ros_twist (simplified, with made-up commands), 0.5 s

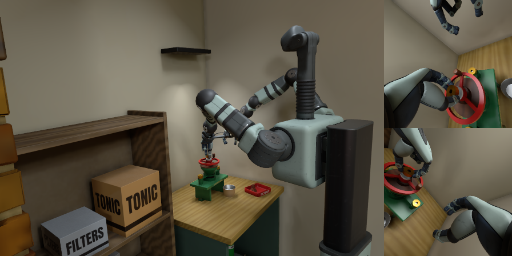R 575 -157 263, 0 -1 -100, 97 24 0, 47, tips 12 9 104, 20 69 105, 5 68 106, -8 33 55. L 587 1 222, 2 2 -100, -87 50 -1, 20, tips 14 -23 104, 20 -55 105, 5 -55 105, -9 -36 47. Base. Camera -462 957 639, 76 -62 -18, -64 -77 -5

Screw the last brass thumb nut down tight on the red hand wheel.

right_twist: {linear: {x: 0.000, y: 0.000, z: 0.000}, angular: {x: 0.00, y: 0.00, z: 0.00}}
right_gripper: {position: 0.046}
right_thumb: {thumb_x: 0.000, thumb_y: 0.000, thumb_z: 0.000}
right_index: {index_x: 0.000, index_y: 0.000, index_z: 0.000}
right_middle: {middle_x: 0.000, middle_y: 0.000, middle_z: 0.000}
right_ring: {ring_x: 0.000, ring_y: 0.000, ring_z: 0.000}
left_twist: {linear: {x: 0.053, y: 0.003, z: 0.001}, angular: {x: 0.05, y: 0.09, z: 0.05}}
left_gripper: {position: 0.022}
left_thumb: {thumb_x: -0.002, thumb_y: 0.046, thumb_z: 0.014}
left_index: {index_x: 0.002, index_y: -0.026, index_z: 0.006}
left_middle: {middle_x: 0.000, middle_y: -0.020, middle_z: 0.007}
left_ring: {ring_x: 0.000, ring_y: 0.000, ring_z: 0.000}
cmd_vel: {linear: {x: 0.000, y: 0.000}, angular: {z: 0.000}}
